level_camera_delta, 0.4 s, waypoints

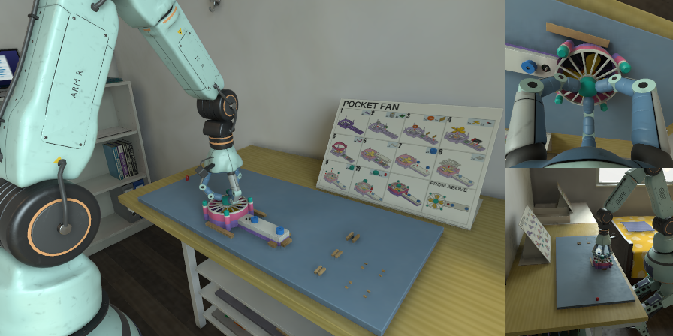R -92 372 726, -1 100 2, -52 -2 85, 25, tips 0 -22 133, 17 10 133, -18 10 133. Base. Camera 441, -2 37 93, 100 6 0

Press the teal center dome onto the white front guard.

R500504500500500500485t500512492i485491489m517491487 B500500500
